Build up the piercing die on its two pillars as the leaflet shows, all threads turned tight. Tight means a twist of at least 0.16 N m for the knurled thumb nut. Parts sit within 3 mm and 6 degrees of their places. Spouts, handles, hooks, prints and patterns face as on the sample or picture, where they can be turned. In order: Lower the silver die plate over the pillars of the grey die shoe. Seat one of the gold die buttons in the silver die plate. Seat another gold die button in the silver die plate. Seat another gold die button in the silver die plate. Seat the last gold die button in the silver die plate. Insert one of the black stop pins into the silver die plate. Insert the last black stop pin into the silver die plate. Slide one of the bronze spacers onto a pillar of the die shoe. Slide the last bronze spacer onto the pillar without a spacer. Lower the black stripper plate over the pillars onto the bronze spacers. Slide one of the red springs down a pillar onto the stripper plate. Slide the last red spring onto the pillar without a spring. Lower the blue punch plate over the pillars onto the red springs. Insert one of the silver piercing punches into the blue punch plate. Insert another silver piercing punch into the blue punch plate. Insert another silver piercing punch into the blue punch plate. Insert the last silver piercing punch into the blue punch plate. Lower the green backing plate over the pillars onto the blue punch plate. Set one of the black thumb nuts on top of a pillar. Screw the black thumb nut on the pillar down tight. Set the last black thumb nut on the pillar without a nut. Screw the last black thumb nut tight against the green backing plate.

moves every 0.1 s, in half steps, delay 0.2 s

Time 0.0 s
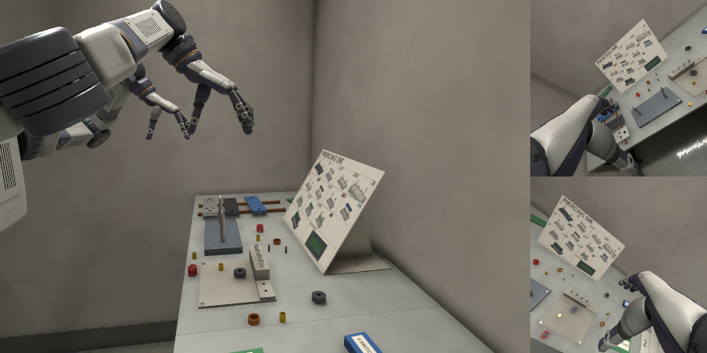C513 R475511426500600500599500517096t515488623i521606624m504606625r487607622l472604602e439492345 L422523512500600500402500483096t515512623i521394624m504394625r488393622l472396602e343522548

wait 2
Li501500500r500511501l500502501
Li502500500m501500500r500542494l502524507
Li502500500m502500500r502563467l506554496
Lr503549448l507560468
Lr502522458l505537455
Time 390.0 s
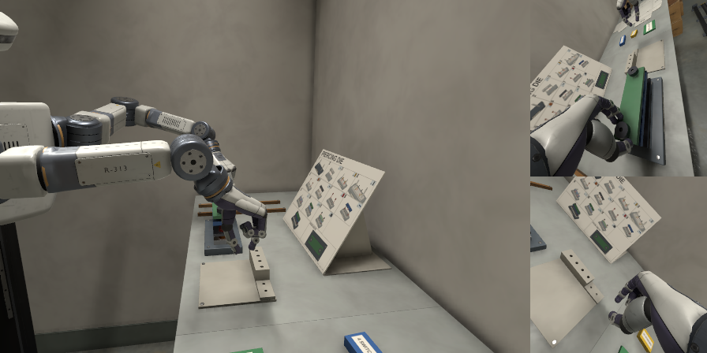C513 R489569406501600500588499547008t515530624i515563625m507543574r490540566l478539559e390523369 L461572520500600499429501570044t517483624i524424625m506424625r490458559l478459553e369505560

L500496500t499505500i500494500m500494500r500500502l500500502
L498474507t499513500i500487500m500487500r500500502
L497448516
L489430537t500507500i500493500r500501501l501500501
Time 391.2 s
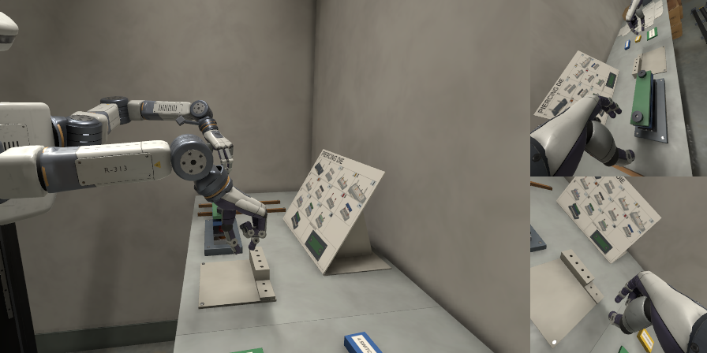C513 R489569406501600500588499547008t515530624i515563625m507543574r490540566l478539559e390523369 L457554533500600499429501570070t515496624i524411625m506411625r490460566l479461559e361504559

hold
hold
hold
hold
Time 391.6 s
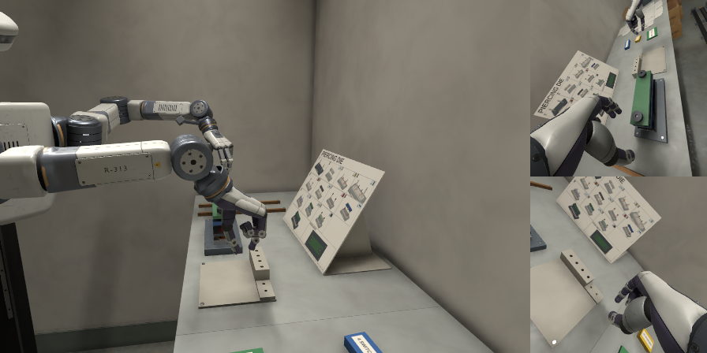C513 R489569406501600500588499547008t515530624i515563625m507543574r490540566l478539559e390523369 L457554533500600499429501570070t515496624i524411625m506411625r490460566l479461559e361504559

hold
hold
hold
hold
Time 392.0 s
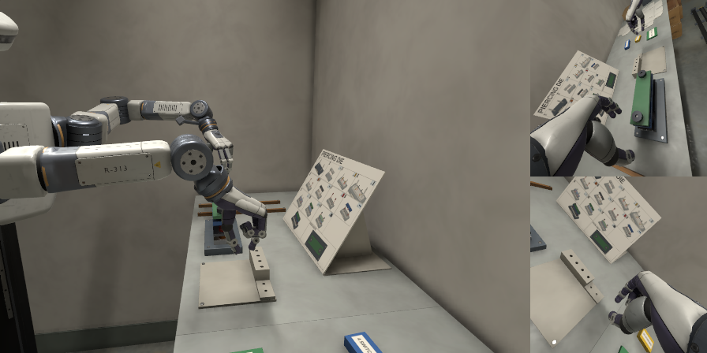C513 R489569406501600500588499547008t515530624i515563625m507543574r490540566l478539559e390523369 L457554532500600499429501570070t515496624i524411625m506411625r490460566l479461559e361504559

done
